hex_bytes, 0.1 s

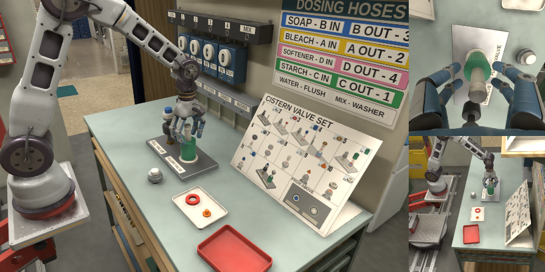R -60 498 884, 0 100 0, -75 0 -66, 57, tips 18 -36 146, 18 36 146, -18 36 147, -18 -37 147. Camera 621, 0 49 87, 100 0 0

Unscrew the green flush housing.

7F67FE848800800800A03800800800800800800800800800800800800
